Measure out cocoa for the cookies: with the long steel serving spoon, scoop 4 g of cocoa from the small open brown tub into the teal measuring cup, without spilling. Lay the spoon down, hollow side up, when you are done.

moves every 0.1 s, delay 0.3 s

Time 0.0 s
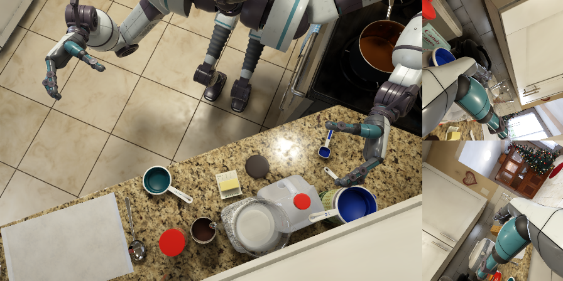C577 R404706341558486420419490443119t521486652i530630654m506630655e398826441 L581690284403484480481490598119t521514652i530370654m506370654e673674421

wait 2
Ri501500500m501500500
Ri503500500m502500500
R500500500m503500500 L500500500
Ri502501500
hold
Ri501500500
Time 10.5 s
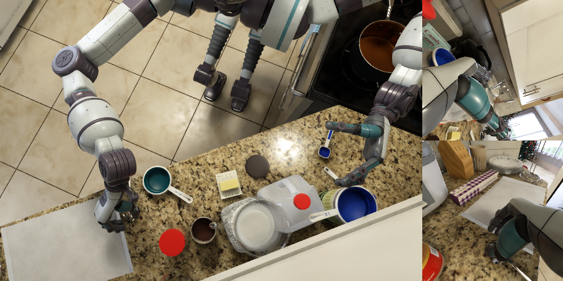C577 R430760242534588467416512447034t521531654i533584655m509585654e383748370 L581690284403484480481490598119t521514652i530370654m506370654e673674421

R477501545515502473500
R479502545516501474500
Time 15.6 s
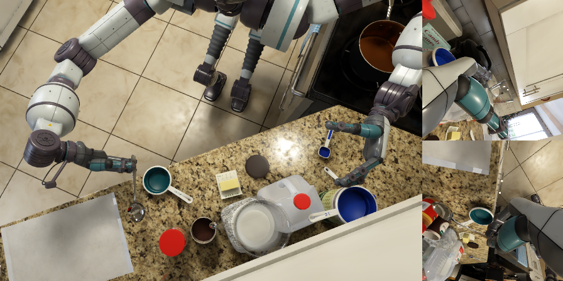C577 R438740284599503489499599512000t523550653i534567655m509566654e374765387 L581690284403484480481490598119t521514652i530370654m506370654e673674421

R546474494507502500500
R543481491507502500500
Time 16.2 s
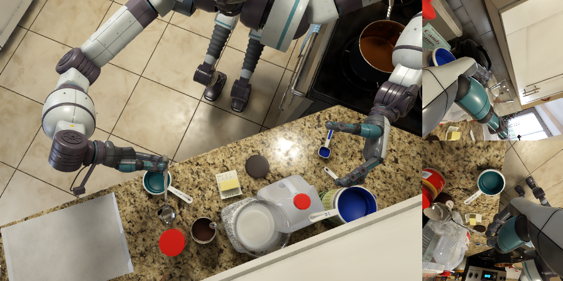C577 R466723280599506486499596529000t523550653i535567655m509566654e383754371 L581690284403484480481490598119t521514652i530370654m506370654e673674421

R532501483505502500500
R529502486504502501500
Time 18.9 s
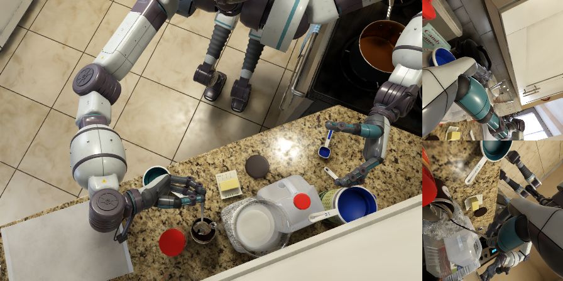C577 R491721259598511485503568574000t522550653i534567655m510567654e408735347 L581690284403484480481490598119t521514652i530370654m506370654e673674421

R500503499502499500500e500495501
R500507498503498499500e501494500
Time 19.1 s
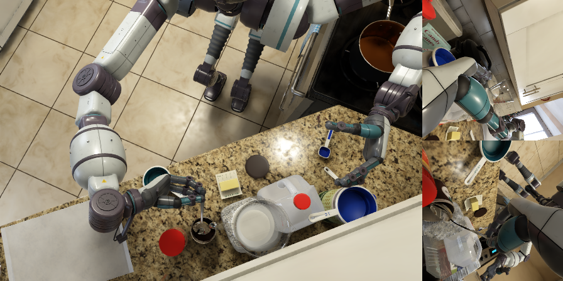C577 R491721259598511485503568574000t522550653i534567655m510567654e409735347 L581690284403484480481490598119t521514652i530370654m506370654e673674421

R499509498505498499500e503495498
R499511497505498499500e505500498
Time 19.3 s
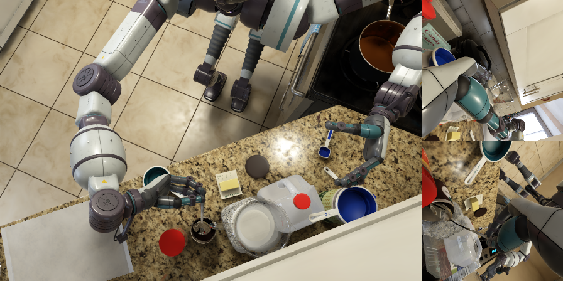C577 R491721258598511485503567574000t522550653i534567655m510567654e409735347 L581690284403484480481490598119t521514652i530370654m506370654e673674421

R500511498504499499500
R500512499
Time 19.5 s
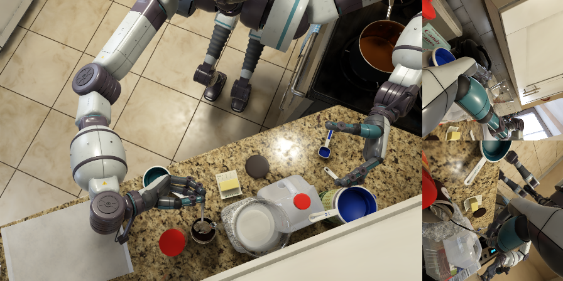C577 R491722258599511487503566575000t522550653i534567655m510567654e409733347 L581690284403484480481490598119t521514652i530370654m506370654e673674421

R500511500
R500511500498500500500
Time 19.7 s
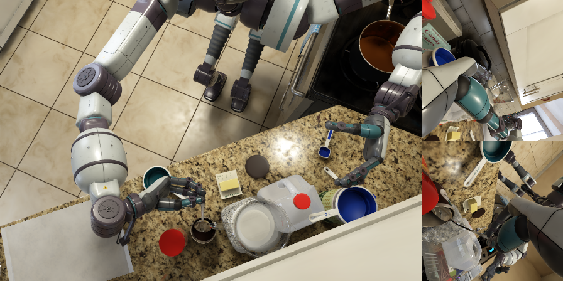C577 R491724258599511489502563578000t522550653i534567655m510567654e410733346 L581690284403484480481490598119t521514652i530370654m506370654e673674421

R500511500496500500500
R500510500494500500500
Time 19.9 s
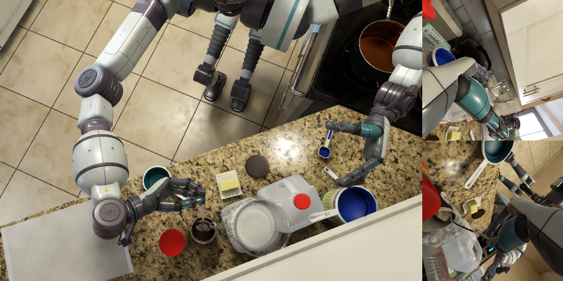C577 R491727257599510489502561579000t522550653i534567655m510567654e410734346 L581690284403484480481490598119t521514652i530370654m506370654e673674421

R499509500493500500500
R500508501491500500500
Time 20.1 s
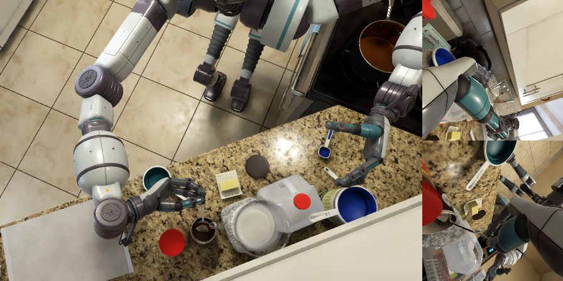C577 R491729257599510489503562579000t522550653i534567654m510567654e410736346 L581690284403484480481490598119t521514652i530370654m506370654e673674421

R500508503490500500500
R500507506489500500500
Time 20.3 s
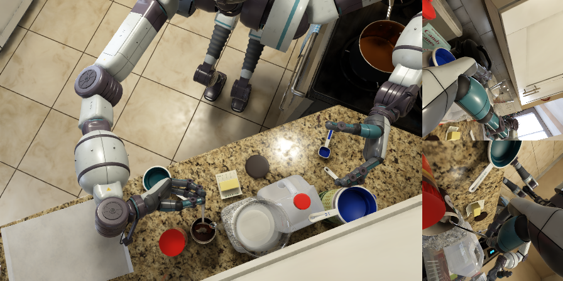C577 R491731257599510489502565576000t522550653i534567654m510567654e409737347 L581690284403484480481490598119t521514652i530370654m506370654e673674421

R499506508489500500500
R499504510488500500500
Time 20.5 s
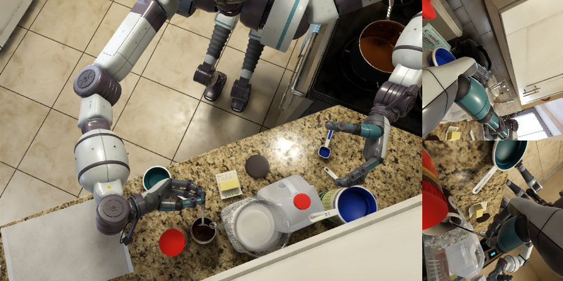C577 R491733257599509488502568574000t522550653i534567654m510567654e407739348 L581690284403484480481490598119t521514652i530370654m506370654e673674421

R499504511487500500500
R500505512486500500500
